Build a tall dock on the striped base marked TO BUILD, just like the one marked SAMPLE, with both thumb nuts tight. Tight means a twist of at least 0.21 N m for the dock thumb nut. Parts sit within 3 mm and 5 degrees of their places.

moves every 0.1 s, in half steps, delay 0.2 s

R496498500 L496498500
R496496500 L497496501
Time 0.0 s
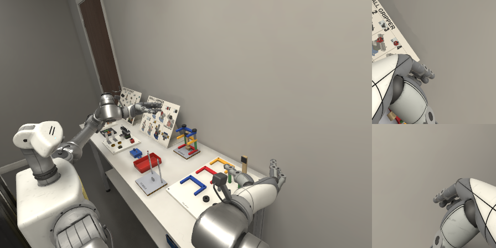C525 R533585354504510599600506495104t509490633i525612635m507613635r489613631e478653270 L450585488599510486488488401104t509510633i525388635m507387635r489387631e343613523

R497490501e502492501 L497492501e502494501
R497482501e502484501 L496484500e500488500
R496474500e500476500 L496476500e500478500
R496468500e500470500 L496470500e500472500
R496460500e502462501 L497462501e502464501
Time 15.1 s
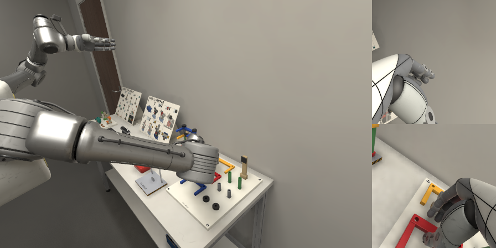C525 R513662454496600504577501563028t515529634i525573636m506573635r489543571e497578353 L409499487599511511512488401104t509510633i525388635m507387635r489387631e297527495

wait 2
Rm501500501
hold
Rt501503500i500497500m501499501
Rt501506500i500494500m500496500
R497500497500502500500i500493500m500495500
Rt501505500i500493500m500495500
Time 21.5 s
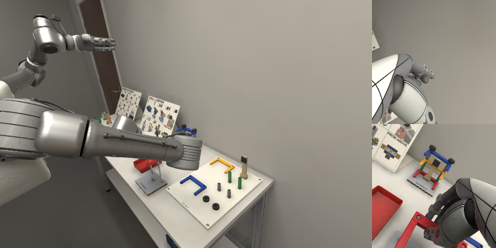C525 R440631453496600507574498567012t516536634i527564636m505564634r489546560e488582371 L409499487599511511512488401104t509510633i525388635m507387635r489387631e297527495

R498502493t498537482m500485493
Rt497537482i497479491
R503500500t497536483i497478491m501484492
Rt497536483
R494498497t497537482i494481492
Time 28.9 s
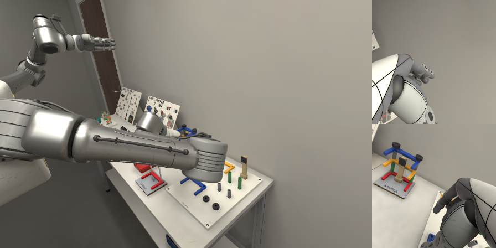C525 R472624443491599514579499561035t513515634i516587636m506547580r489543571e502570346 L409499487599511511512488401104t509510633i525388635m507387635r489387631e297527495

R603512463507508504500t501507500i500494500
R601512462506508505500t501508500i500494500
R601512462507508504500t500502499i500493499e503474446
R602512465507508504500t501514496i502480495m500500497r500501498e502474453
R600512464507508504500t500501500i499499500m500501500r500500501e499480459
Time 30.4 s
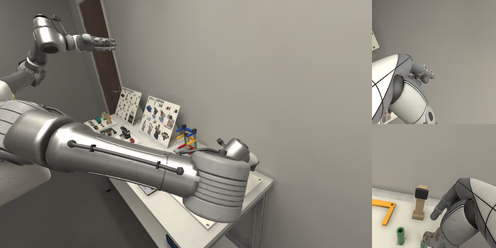C525 R546642419483593533590501544014t515530634i517571635m506548580r489543571e504560312 L409499486599511511512488401104t509510633i525388635m507387635r489387631e297527495

hold
hold
hold
hold
R497498500
R497498500
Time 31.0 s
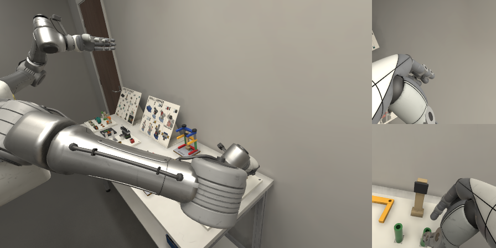C525 R546646419484593533590500544014t515530634i517571635m506548580r489543571e503564313 L409499486599511511512488401104t509510633i525388635m506387635r489387631e297527495

R496498502
R494496503
hold
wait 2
R496508499
R494518497
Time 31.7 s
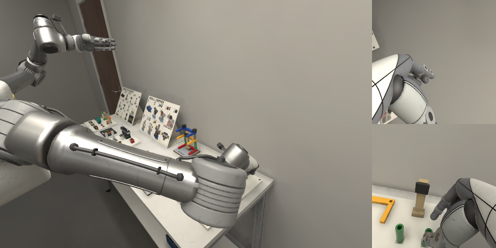C525 R546646419484593533590500544014t515530634i517571635m506548580r489543571e503564314 L409499487599511511512488401104t509510633i525388635m506387635r489387631e297527495

R497530497
R497534497500502500500
R496534499
R497526500
R499514499
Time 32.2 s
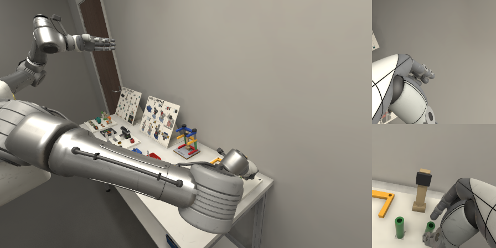C525 R545653419483593533590501543014t515530634i517571635m506548580r489543571e502569315 L409499487599511511512488401104t509510633i525388635m506387635r489387631e297527495

hold
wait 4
R499498499
hold
hold
R497498497t500501500i499499500
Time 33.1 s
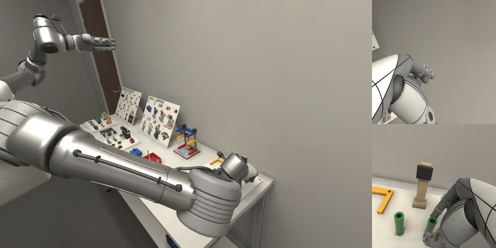C525 R545656419484593534590500543014t515530634i517571635m506548580r489543571e501572315 L409499487599511511512488401104t509510633i525388635m507387635r489387631e297527495

R499500499t501504500i500496500
hold
Rt500504500i500495500
Rt500503500i500495500
Rt500503500i500495500
Rt501503500i501495500
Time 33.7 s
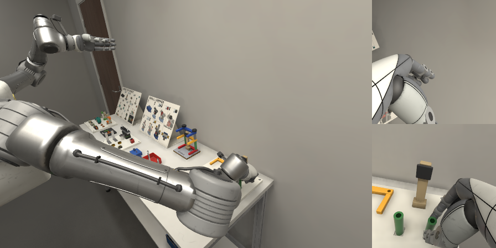C525 R546656419484593534590500543007t516534634i517566635m506548580r489543571e501573316 L409499487599511511512488401104t509510633i525388635m506387635r489387631e297527495

Rt500502499i501497499
R497496497t501509497i502490496m500499498r500500498
R497492497t501517494i502484493m500500496r500500497
R497480500t502519494i503482493r500500497
R493466502t502519494m500500497r500500497e510474501
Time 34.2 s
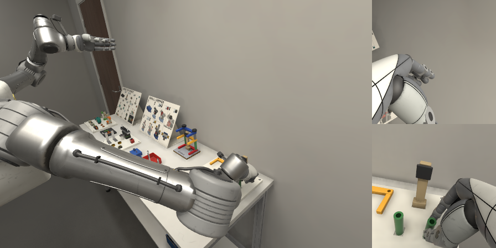C525 R545656419484593534590500543003t516536634i518562635m506547579r489544570e501573315 L409499487599511511512488401104t509510633i525388635m507387635r489387631e297527495

R474456508500496500500t502519494m500500497r500500497e511468497
R451450515500494500500t502518494m500500497r500500497e510470495
R426454525500492500500t502517494m500500497r500500497e506480497
R410462532500490500500t502517494m500500497r500501497e503490503
R401466535500488500500t502517494m500500497r500501497
